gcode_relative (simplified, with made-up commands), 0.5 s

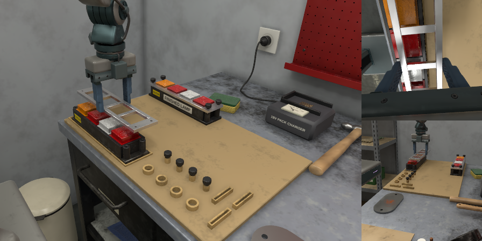R 431 278 99, 0 0 -100, 100 3 0, 67. Base. Camera 109 -321 415, 60 65 -48, 75 -66 5

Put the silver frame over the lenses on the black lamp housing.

G91 G1 X-26.0 Y-0.2 Z-15.6 A0.4 B-4.8 C-0.1 S57.0
